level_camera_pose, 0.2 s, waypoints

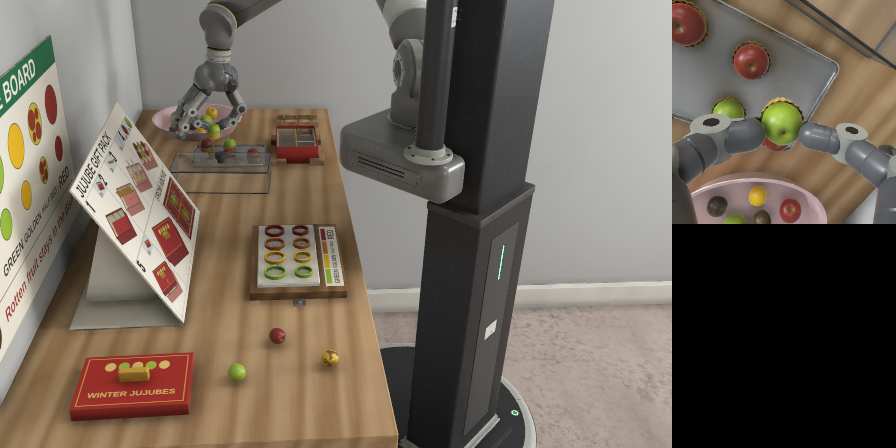R -303 649 1714, -12 99 -7, -86 -13 -48, 24, tips 0 -26 158, 30 95 176, 0 21 160, -30 95 176. Base. Camera 738, 1 47 88, 100 -2 0
R424662679488599493414487452024t500500500i500500500m500500500r500500500 B500500500

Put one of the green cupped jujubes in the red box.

R426662679489599493416487448009t500504498m500494497r500500499
